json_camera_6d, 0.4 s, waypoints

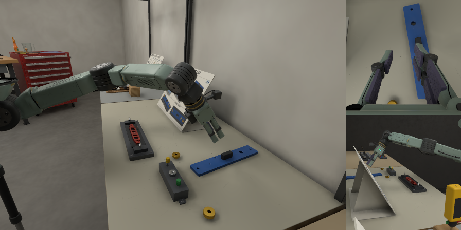R 142 60 662, 49 65 59, 35 47 -81, 39. Camera 1206, 2 -93 -37
{"arm": {"position": [0.142, 0.060, 0.662], "rotation": [0.799, -0.601, -0.001, 0.351, 0.468, -0.811], "gripper": 0.039}}

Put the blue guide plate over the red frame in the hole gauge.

{"arm": {"position": [0.185, 0.090, 0.654], "rotation": [0.661, -0.743, 0.103, 0.503, 0.337, -0.796], "gripper": 0.039}}
